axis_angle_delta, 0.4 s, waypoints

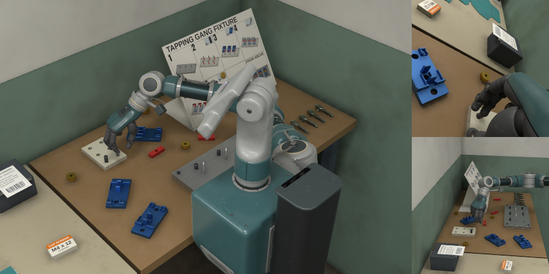R 626 -55 80, 3 7 -100, 26 96 8, 23, tips 15 28 124, 24 66 125, 6 66 125, -10 41 66, -21 39 60. Base. Camera -507 644 1159, 57 -53 -62, -68 -73 0

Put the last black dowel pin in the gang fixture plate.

position: 4.2 3.4 -1.5; rotation: -0.26 -0.95 -0.15 0.5; gripper: 2.3; thumb: 0.0 -0.1 0.0; index: 0.0 0.1 0.0; middle: 0.0 0.0 0.0; ring: 0.0 0.0 0.0; little: 0.0 0.0 0.0
base: 0.0 0.0 0.0
